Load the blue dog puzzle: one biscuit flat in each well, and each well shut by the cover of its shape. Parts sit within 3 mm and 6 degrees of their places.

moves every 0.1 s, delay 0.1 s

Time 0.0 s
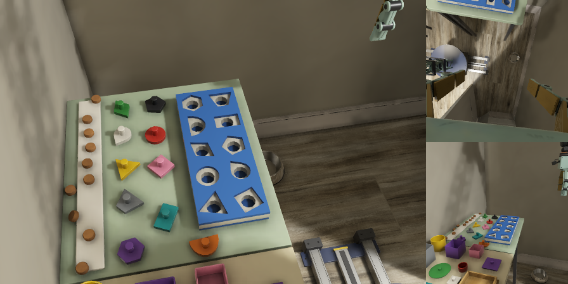C552 R579649466500600500480500598176e603467405

hold
R500502500
R500507500e500507500
R500514500e500515499
R500521500e500521500
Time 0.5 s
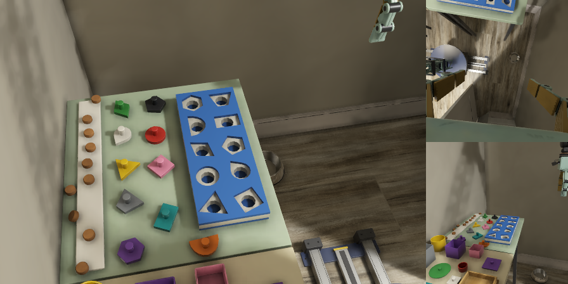C552 R579653466500600500480500598176e603470405

R500525500e499523502
R500527500e499524504
R500524500e499523502
R500521500e500521500
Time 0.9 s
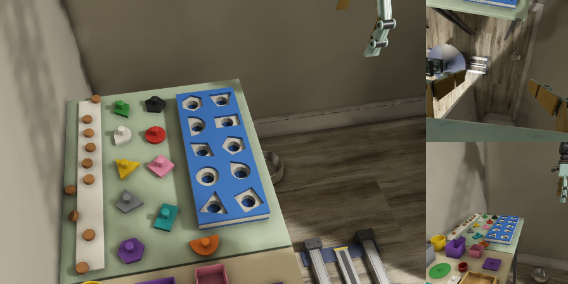C552 R579664466500600500480500598176e602480406

R500519500e500520499
R500520500e500520499
R500520500e500520499
R500521500e500521500
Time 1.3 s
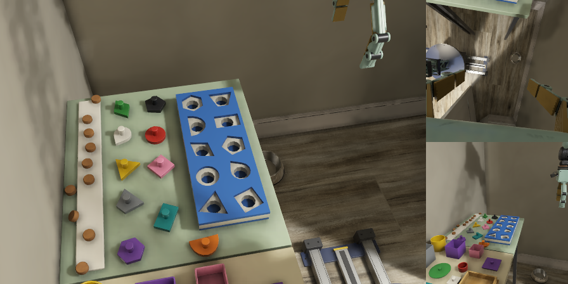C552 R579672466500600500480500598176e602488406

R500520500e500521499
R500521500e500521499
R500520500e501521499
R500517500e501519497
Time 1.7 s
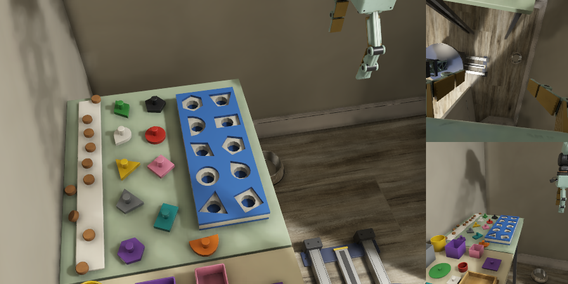C552 R579681466500600500480500598176e602497406

R500509500e502512496
hold
hold
hold
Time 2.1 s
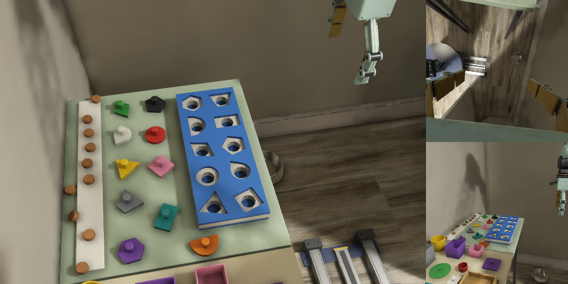C552 R579683466500600500480500598176e603500404

hold
hold
R494497499500500500460
R484494499500500500460
R467495498500500500460
